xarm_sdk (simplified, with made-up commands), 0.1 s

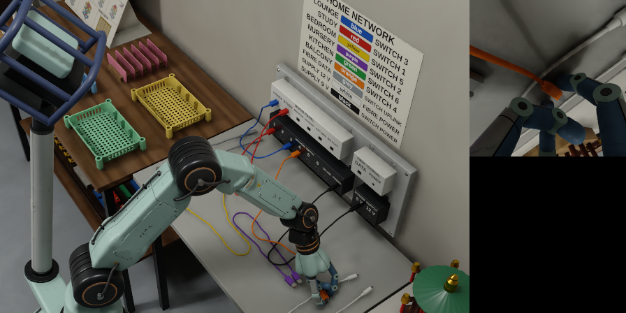R 469 -257 13, 5 -44 -90, 25 -87 44, 31, tips 0 29 102, 18 10 147, -19 10 147. Base. Camera -269 -919 1465, 40 59 -70, 83 -56 1
arm.set_servo_cartesian([469.2, -256.9, 13.5, 154.1, 3.6, 14.2])
arm.set_gripper_position(187)
arm.move_thumb(0.0, 28.5, 102.3)
arm.move_index(18.4, 10.0, 146.9)
arm.move_middle(-18.8, 10.0, 146.9)
base.move(0.0, 0.0, 0.0)

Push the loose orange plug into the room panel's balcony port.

arm.set_servo_cartesian([469.2, -258.4, 12.5, 153.4, 4.3, 12.2])
arm.set_gripper_position(184)
arm.move_thumb(0.0, 28.4, 102.4)
arm.move_index(18.4, 9.4, 146.6)
arm.move_middle(-18.8, 10.1, 147.1)
